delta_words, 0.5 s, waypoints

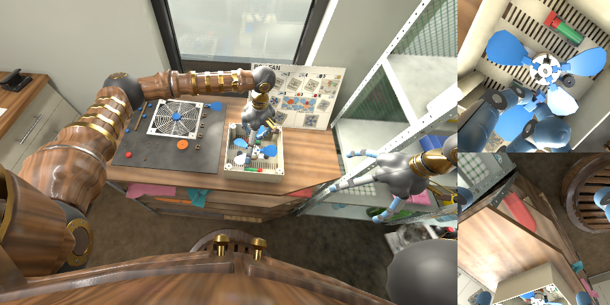R 447 608 222, -14 99 10, -98 -12 -16, 195, tips 0 -110 179, 109 0 179, 0 109 179, -109 0 179. L 117 692 481, 4 100 -6, -30 -4 -95, 106, tips 0 151 152, 16 0 181, 0 26 114, -14 0 181. Base. Head 6 60. Camera 820, 0 87 50, 100 0 0

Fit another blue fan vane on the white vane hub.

R left 1 tipaway 0t500500500i500500500m500500500r500500500 L right 7 down 37 near 7 ccw 2 close 1t500500500i494499497m500500500r505500497 B500500500 E499500
